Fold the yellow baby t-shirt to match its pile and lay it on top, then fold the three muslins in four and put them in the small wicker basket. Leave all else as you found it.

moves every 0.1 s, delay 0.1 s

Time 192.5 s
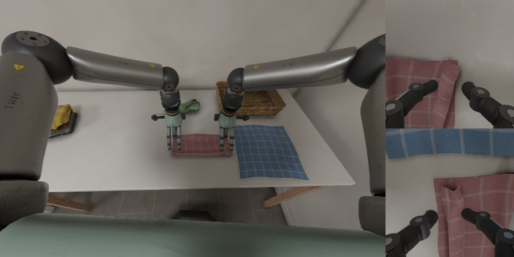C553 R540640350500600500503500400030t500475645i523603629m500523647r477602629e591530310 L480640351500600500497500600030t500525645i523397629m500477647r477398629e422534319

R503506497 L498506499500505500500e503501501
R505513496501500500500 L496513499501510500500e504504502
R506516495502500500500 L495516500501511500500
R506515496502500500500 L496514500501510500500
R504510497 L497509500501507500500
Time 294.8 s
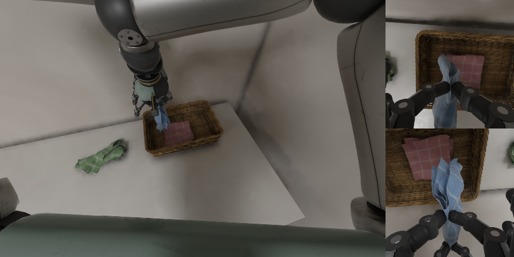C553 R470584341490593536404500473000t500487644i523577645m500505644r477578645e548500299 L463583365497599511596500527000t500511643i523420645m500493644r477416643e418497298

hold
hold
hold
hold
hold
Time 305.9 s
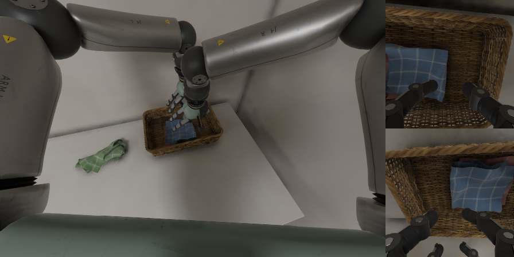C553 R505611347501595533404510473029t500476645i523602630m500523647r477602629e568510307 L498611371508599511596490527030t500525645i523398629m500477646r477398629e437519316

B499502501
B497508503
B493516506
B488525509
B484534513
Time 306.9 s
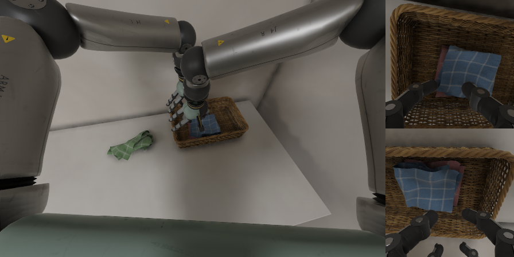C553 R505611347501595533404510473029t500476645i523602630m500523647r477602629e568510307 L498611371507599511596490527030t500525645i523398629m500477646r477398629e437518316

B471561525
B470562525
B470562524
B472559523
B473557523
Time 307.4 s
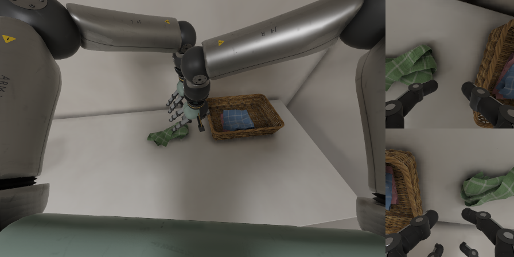C553 R505611347501595533404510473029t500476645i523602630m500523647r477602629e569510307 L498611371508599511596489527030t500525645i523398629m500477646r477398629e438519316

B475553521
B477549519
B480542517
B483536514
B487528511
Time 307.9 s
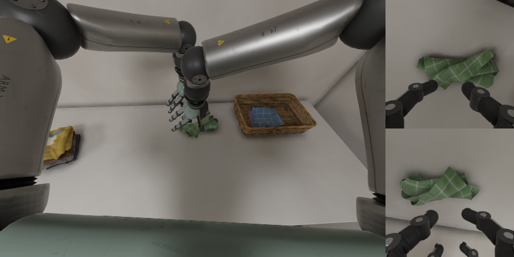C553 R505611347501595533404510473029t500476645i523602630m500523647r477602629e569511308 L498611371508599511596489527030t500525645i523398629m500477646r477398629e439519317

B491520508
B495511505
hold
hold
hold
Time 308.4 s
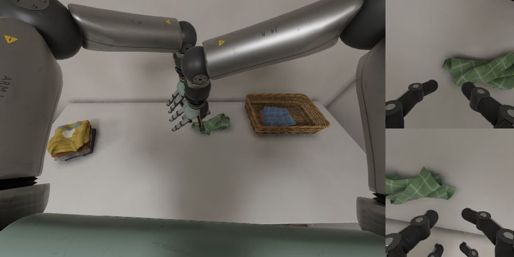C553 R506611348501594533404510473029t500476645i523602630m500523647r477602629e570511308 L499611372508599511596489527030t500525645i523398629m500477646r477398629e439519317

hold
hold
hold
hold
hold
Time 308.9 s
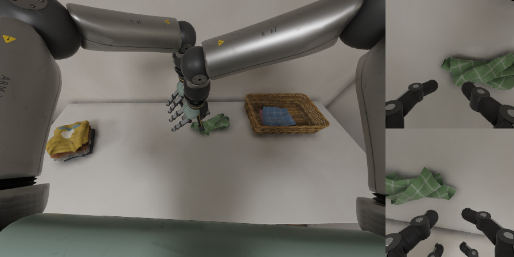C553 R505611347501594533404510473029t500476645i523602630m500523647r477602629e568511308 L498611371508599511596490527030t500525645i523398629m500477646r477398629e438519316

R507506501497493500500t500499500 L494501498499501500500t500502500m500499500
R512513502494486499500t500496500m500503500 L487502497498501501500t500505500m500495500
R515517503493484499500 L484503497497501501500
R514517503493484499500 L484503496497502501500
R514516503493484499500 L483503496498502501500
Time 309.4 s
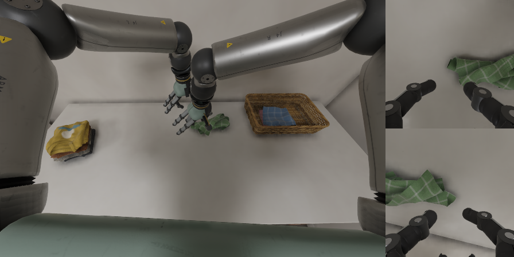C553 R509616348497597526410509457034t500474645i523602630m500525647r477602629e574514308 L494612371507599509596491526037t500528645i523398629m500474646r477398629e435519316

R513516503493484499500 L484502496498502501500
R514516502493484499500 L484502496497502501500
R514516503493484499500 L484503496
R514516503493484499500e500508503 L484503496498501501500
R512516503493485499500e496508504 L485502497497501501500
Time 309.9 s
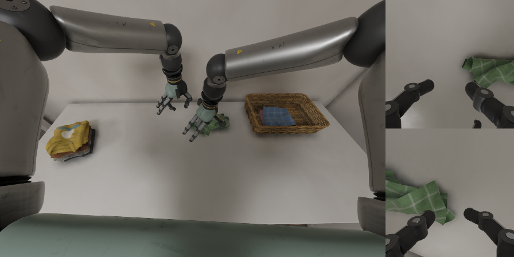C553 R516626350494599510427502431036t500472645i523602630m500526647r477602629e579519310 L485614369506600504597493523040t500529645i523398629m500472646r477398629e429519316

R507516501495488499500e493509505 L491501498498501500500
R503517500497491499500
R500517499497492498500 L500499498
R499518499497492498500
R500518499497492498500
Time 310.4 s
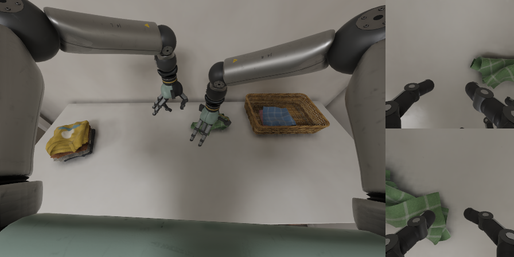C553 R520635351495600499444497417036t500472645i523602630m500526647r477602629e575524312 L481615368505600501597494522040t500530645i523398629m500472646r477398629e427519315

R500515500498493499500
R500510499499496499500
Re498507502
hold
hold
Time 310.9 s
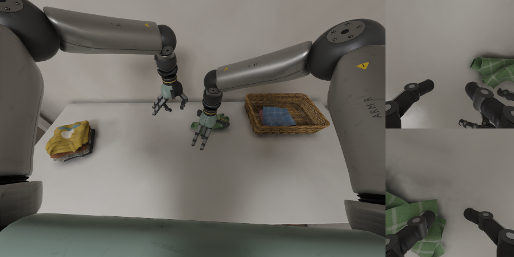C553 R520642351498600495453495412036t500472645i523602630m500526647r477602629e571528314 L481615368505600501597494522040t500530645i523398629m500472646r477398629e427519315

hold
hold
hold
R501499500
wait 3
R500505499
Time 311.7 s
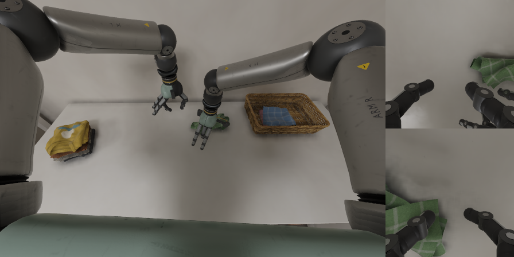C553 R520642351498600495452495412036t500472645i523602630m500526647r477602629e572528314 L481615368505600501597494522040t500530645i523398629m500472646r477398629e427519315

R499510498
R499512498
R500511499e500513503
R500510499e503515503
R501508498e501514503 L501499499
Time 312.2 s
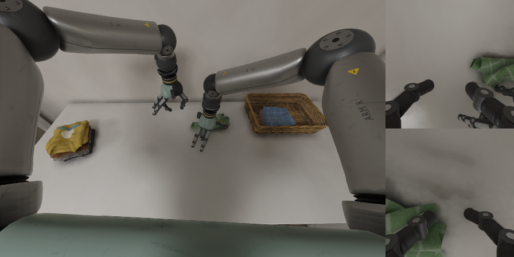C553 R520647351498600495452495412036t500472645i523602630m500526647r477602629e571533315 L481615368505600501597494522040t500530645i523398629m500472646r477398629e427519315

R503504496
R505500494 L500500499
R506500492
R506500492 L500499499
R506500492
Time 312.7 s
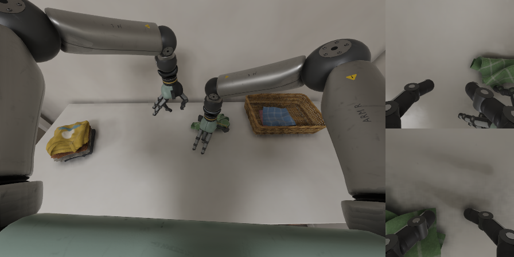C553 R521650349498600496452495412036t500472645i523602630m500526647r477602629e574536315 L481616368505600501597494522040t500530645i523398629m500472646r477398629e428520315

R507500492
R507500493
R506500493
R506500492
R506499492
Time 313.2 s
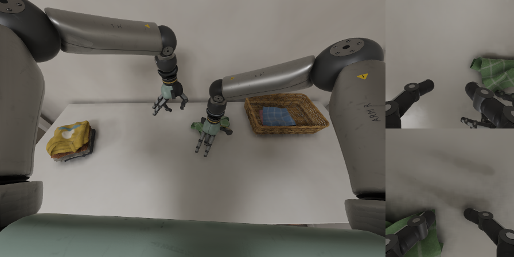C553 R524650346498600496452495412036t500472645i523602630m500526647r477602629e578535315 L481616368505600501597494522040t500530645i523398629m500472646r477398629e427520315

R504495495
R502491499t500499500m500501500
R502488503501500500500t500498500m500502500
R504488507502500499500
R505488509503500498500
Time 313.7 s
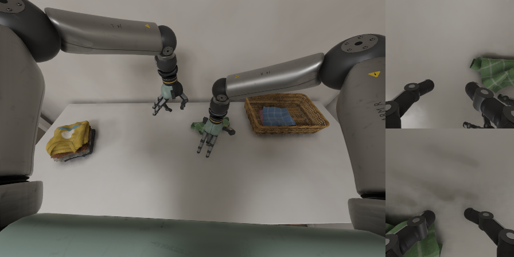C553 R526647344498600496452495412037t500472645i523602630m500527647r477602629e581533313 L481616368505600501597494522040t500530645i523398629m500472646r477398629e427520315

R505489508503500498500
R503493504
hold
hold
R497499509501499500500t500502500m500497500
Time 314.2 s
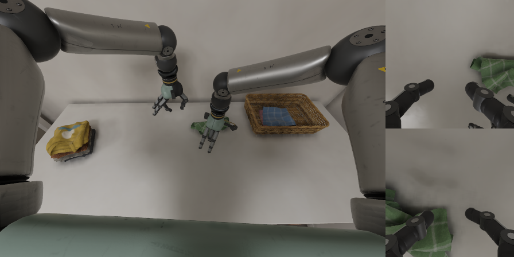C553 R528643348500600500452500412040t500470645i523602630m500528647r477602629e581530313 L481616368505600501597494522040t500530645i523398629m500472646r477398629e427520315

R495498519502498499500t500505500m500495500
R493499522502498499500t500504499m500494498r500499501
R493500520502498499500t500501500m500498500r500501500
R496505513t500501500m500499500
R500511504t500504499i500499501m500494499r500498501
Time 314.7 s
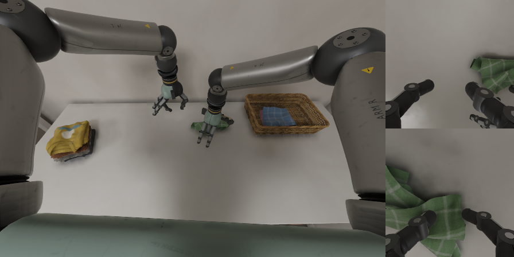C553 R526642357501600502455502411031t500474645i523602630m500523646r477602629e575531314 L481616368505600501597494522040t500530645i523398629m500472646r477398629e428520315

R502515500t500501500i500500499m500499500r500499500
R502513500t500501500m500501500r500502498
R501509500r500504496e500513502
R500505500i500504496r500504496e500512502
R500503499i500504496r500504496
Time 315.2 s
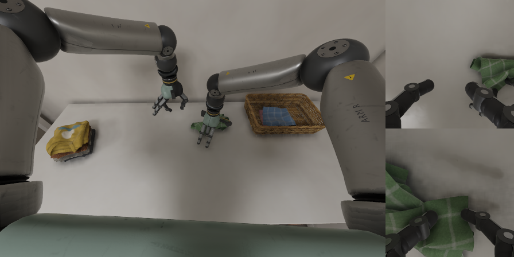C553 R526649359501600502455503411029t500475645i523599632m500522646r477600632e573536316 L481615368505600501597494522040t500530645i523398629m500472646r477398629e427519315

R500502499i500504496r500504496
Rr500504496
R500501499r500504497
Rt500504499i500503497m500495499r500503498
Rt500508498i500501500m500489497r500499500
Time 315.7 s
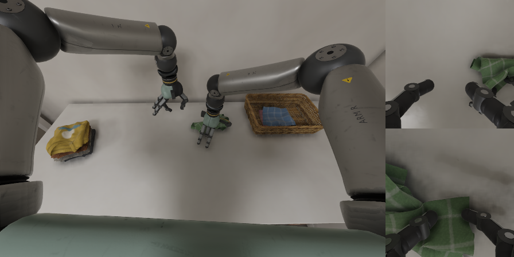C553 R526650359501600502455503411030t500475645i523598633m500523646r477599632e574538316 L481615369505600501597494522040t500530645i523398629m500472646r477398629e427520315

Rt500510497i500497502m500485495r500494505
Rt500510497i500495504m500487496r500492506
Rt500508498i500494505m500491497r500494504
Rt500506499i500493505m500494499r500496503
Rt500505500m500496500
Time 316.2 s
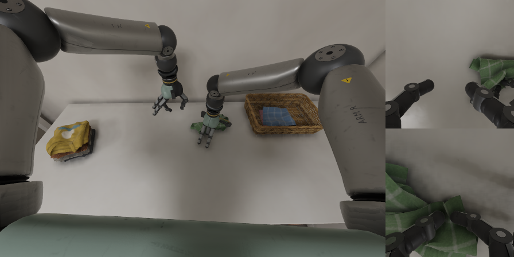C553 R526650359501600502455503411004t500485642i523594636m500507641r477590639e574538316 L481615368505600501597494522040t500530645i523398629m500472646r477398629e427519315

Rt500504500m500496500r500501499
Rt500505499i500496502m500495499
Rt500505499i500496503m500496499
Rt500503500i500495503m500499501r500497502
Rt500501500i500497502m500501501r500496502
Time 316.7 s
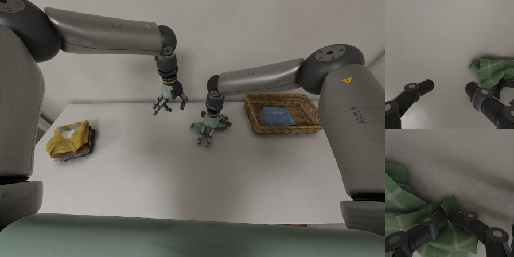C553 R526650359501600503455503411000t500488643i523587641m500505642r477588640e574538316 L481615368505600501597494522040t500530645i523398629m500472646r477398629e427519315

Rt500500501i500503498m500502502r500498501
Rm500503502r500502499
Rt500502500i500506496m500498500r500502498
Rt500506498i500503498m500492497r500501499
Rt500508497i500499500m500489495
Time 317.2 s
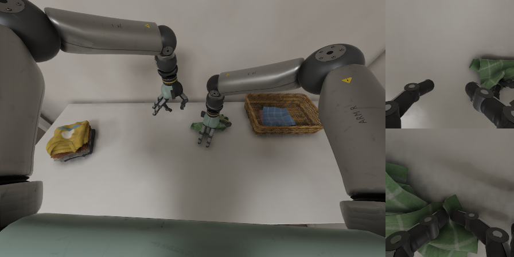C553 R526650359501600503455503411001t500488643i523588640m500508645r477588641e574538316 L481615368505600501597494522040t500530645i523398629m500472646r477398629e427519315

Ri500497502r500496502
R500498498i500496502m500489495r500494503
R500495498i500495503r500494503
R500493499r500495503
R500492500i500496502r500496502
R501491497
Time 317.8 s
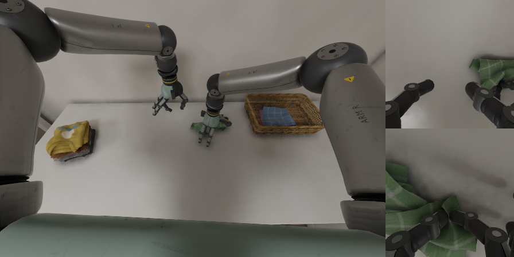C553 R526649359501600503455503411000t500489643i523584643m500507644r477581644e574537316 L481615368505600501597494522040t500530645i523398629m500472646r477398629e427519315

R502489492500502500500i500498501
R503487488500503500500i500498501r500499500
R504487487500503500500i500498501
R503487488500503500500
R503487488500503500500
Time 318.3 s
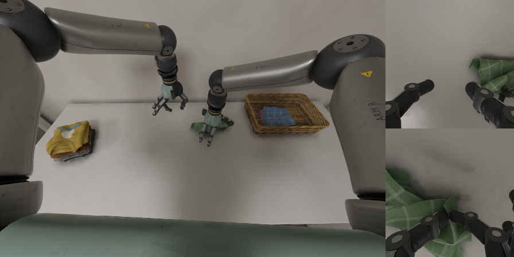C553 R527643355501600503452503412000t500489643i523580644m500507644r477578645e578533314 L481615368505600501597494522040t500530645i523398629m500472646r477398629e427519315

R502490490500502500500i500499500
hold
Ri500499500
Ri500499500
hold
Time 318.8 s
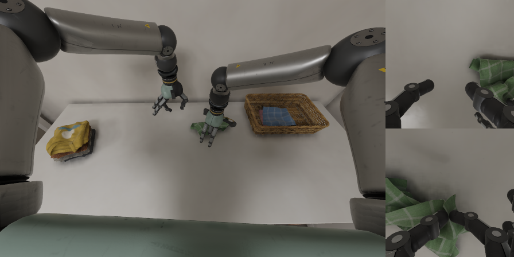C553 R528639352501600503450503414000t500489643i523579645m500507644r477578645e581531313 L481615368505600501597494522040t500530645i523398629m500472646r477398629e427519315

R499494496500503500500
R497486490500506500500
R496481487500508500500
R495479487500509500500
R495479486500510499500
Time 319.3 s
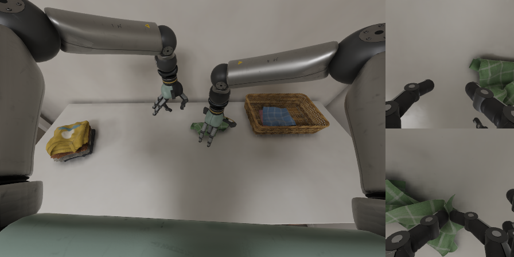C553 R526634348501600503443503418000t500489643i523578645m500507644r477578645e582528312 L481615368505600501597494522040t500530645i523398629m500472646r477398629e427519315

R495480486500509499500
R496480487500509500500
R496479487500509500500e501488495
R495481486500509500500
R493484485499509500500
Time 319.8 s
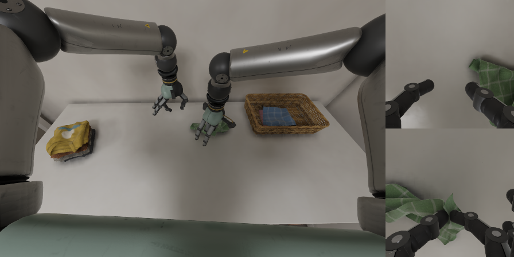C553 R524623342502600503429504429000t500489643i523578645m500507644r477578645e583522310 L481615368505600501597494522040t500530645i523398629m500472646r477398629e427519315

R492486485499509500500e497491498
R492487485500509500500e494485496
R492487484500509500500e493485495
R492486485500509500500e495490497
R492486485500509500500
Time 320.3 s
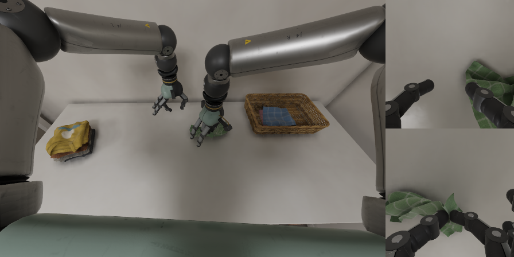C553 R520616334503600502418504442000t500489643i523578645m500507644r477578645e582515307 L481615368505600501597494522040t500530645i523398629m500472646r477398629e427519315

R493487485499509500500
R494490488499507500500
hold
R500498498500501500500
hold
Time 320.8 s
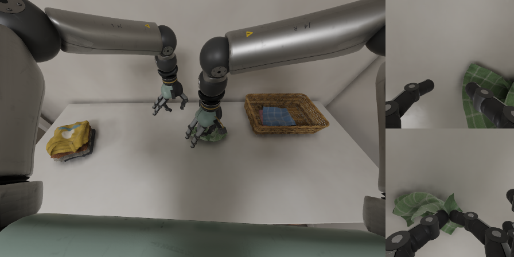C553 R517610328503600501411503454000t500489643i523578645m500507644r477578645e581513307 L481615369505600501597494522040t500530645i523398629m500472646r477398629e428520315

hold
hold
hold
hold
hold
L510507498500504501500t500501500m500499500
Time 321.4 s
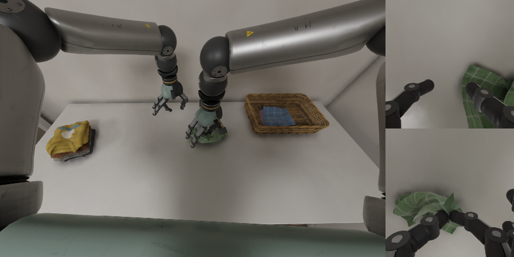C553 R517610328503600501411503454000t500489643i523578645m500507644r477578645e581513306 L481615369505600501597494522040t500530645i523398629m500472646r477398629e428520315

L519515496499507501500
L524518495498509501500
L523518495499509501500
L523518495499509501500
L522517495499508501500
